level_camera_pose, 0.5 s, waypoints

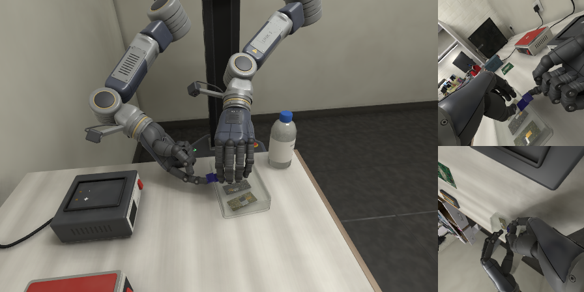R -49 321 408, 96 -16 -23, 12 97 -21, 0, tips 33 78 94, 31 103 124, 5 40 64, -10 37 59, -22 38 55. L 3 354 381, -5 94 -35, 12 35 93, 10, tips 10 -34 123, 21 -60 125, 4 -60 125, -12 -60 122, -28 -62 109. Camera 410, -2 59 81, 100 3 0
R488580352596484477512597479000t500500500i500500500m500500500r500500500l500500500 L501589345495594465512535593010t500500500i500500500m500500500r500500500l500500500

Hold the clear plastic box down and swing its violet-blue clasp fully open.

R488579352596483478513597480000i496486503m500500501r500501500 L501593346495594466513534593041t508530504m500499500
